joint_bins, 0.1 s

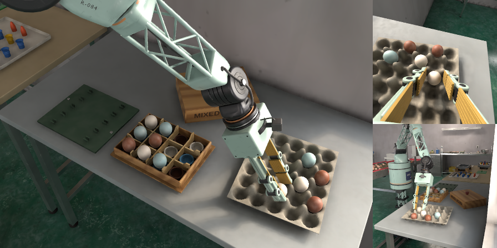R joints 43 63 76 -58 26 -89, 742 -828 51, 6 -55 -83, -99 -11 0, 50. Torso joints 230. Base. Camera 128 -903 876, 59 36 -72, 53 -85 1

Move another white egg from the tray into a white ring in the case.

128 128 128 127 128 129 51 128 128 128 128
